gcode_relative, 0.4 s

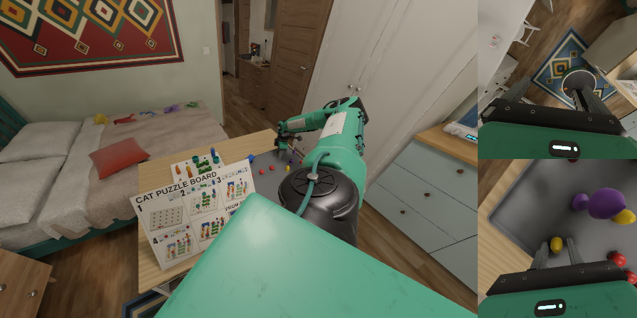R 325 -840 22, 1 0 -100, -51 86 0, 38. L 519 459 447, 0 0 -100, 0 -100 0, 110. Base. Head -55 43. Camera 102 -70 695, 42 -60 -68, -82 -57 0

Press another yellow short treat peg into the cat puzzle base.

T1 G91 G1 X-0.7 Y-0.3 Z-1.7 A0.1 B0.1 C-0.1 S0.0
